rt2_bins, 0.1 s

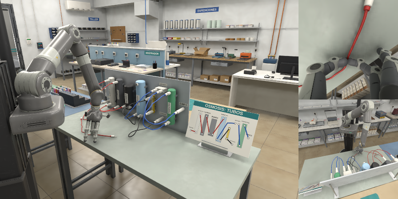R 309 286 14, -18 -9 -98, -30 -94 14, 0, tips 0 -13 159, 30 93 177, 0 8 162, -30 93 177. Base. Camera 224 -1013 670, 34 89 -31, 93 -36 -1

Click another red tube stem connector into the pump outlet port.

0 128 128 128 128 128 128 255 128 128 128 128 129 127 128 128 128 128 129 127 128 128 128
